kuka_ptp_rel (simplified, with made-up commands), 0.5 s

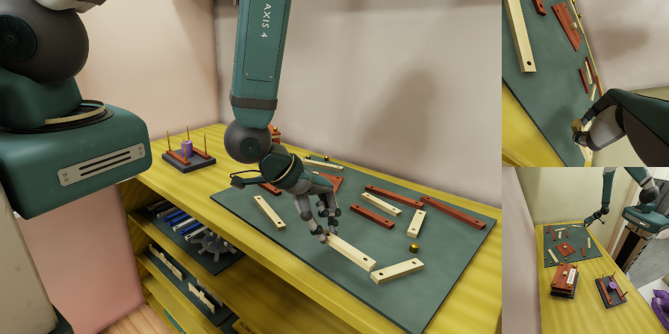R joints 46 47 140 -54 -43, 337 -303 80, -10 -48 -87, 97 -23 1, 6, tips 15 31 124, 15 61 126, 7 44 64. Torso joints 756. Base. Camera -106 -461 424, 72 55 -42, 60 -80 -1

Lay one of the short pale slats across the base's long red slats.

PTP_REL {A1 -1.25, A2 -0.70, A3 0.24, A4 0.46, A5 -0.17}
GRIP(0.0)
SET_middle({middle_x 0.1, middle_y 1.1, middle_z -1.2})
